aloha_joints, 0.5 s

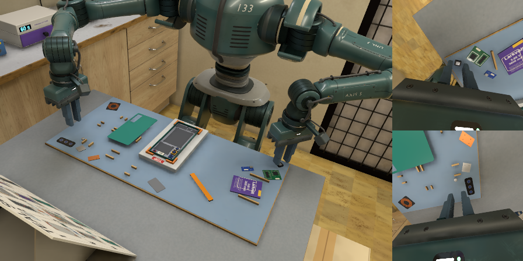R joints 79 50 -80 93 -97 92 -47, 497 -266 71, 0 0 -100, 100 0 0, 18. L joints 78 82 -94 138 77 -80 -73, 290 294 34, 0 -1 -100, 76 -65 0, 24. Torso joints 435. Base. Camera 996 342 616, -72 -33 -61, -46 88 8
[1.362, 1.423, -1.644, 2.401, 1.344, -1.401, -1.275, 0.22, 1.372, 0.868, -1.390, 1.621, -1.699, 1.606, -0.828, 0.16, 0.435, 0.000, 0.000, 0.000]

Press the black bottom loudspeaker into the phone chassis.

[1.337, 1.405, -1.660, 2.386, 1.308, -1.385, -1.266, 0.22, 1.372, 0.868, -1.390, 1.621, -1.699, 1.606, -0.829, 0.16, 0.435, 0.000, 0.000, 0.000]
